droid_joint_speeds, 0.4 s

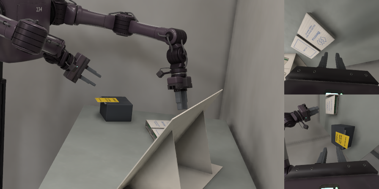R joints 86 14 -109 129 -20 -58 21, 331 174 163, 51 69 -51, -29 -41 -86, 30. L joints 81 42 -81 59 -69 -3 94, 673 299 97, 31 -16 -94, 20 97 -10, 25. Torso joints 725. Base. Camera 1334 -1422 617, -43 87 -26, 88 46 10

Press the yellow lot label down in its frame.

[0.00, 0.00, 0.00, 0.00, 0.01, 0.00, 0.00, 0.73, 0.00, 0.00, 0.00, -0.01, 0.00, 0.00, 0.00, 0.77, 0.000, -0.081, 0.098, -0.370]
